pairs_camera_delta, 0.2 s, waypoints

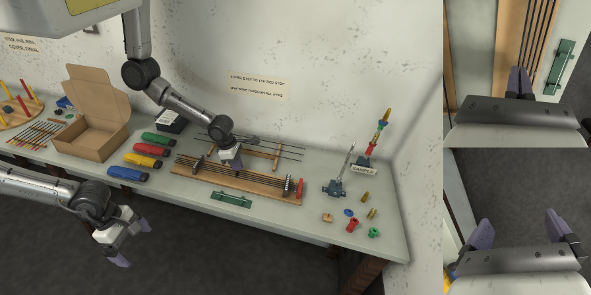R -235 258 690, 41 77 48, -32 62 -72, 94. L 59 69 973, 35 78 52, -32 62 -72, 2. Base. Camera 742, -1 -76 -65

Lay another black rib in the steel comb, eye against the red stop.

R: position x=+0 y=+0 z=+0 rotation rx=+0.2 ry=+0.2 rz=+0.2 | L: position x=+4 y=+1 z=+0 grip=-2
